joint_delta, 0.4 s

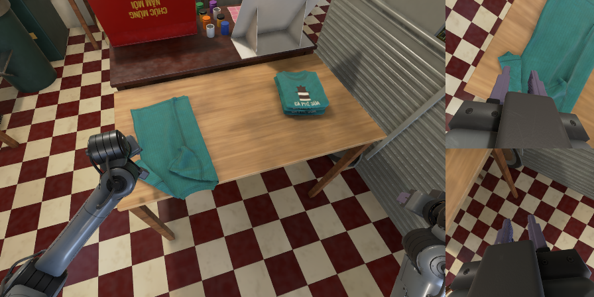R joints 5 11 18 124 21 -99 -10, 475 -461 952, 51 -26 -82, -45 -89 0, 30. L joints 19 31 -24 111 53 -106 19, 531 356 914, 39 26 -88, 70 -70 11, 35. Torso joints 387. Base. Head 8 58. Camera 228 10 1506, 53 7 -85, 14 -99 0

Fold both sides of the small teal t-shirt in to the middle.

R499500500500500500501500 L465514535488533482542500 B500500500 E499500
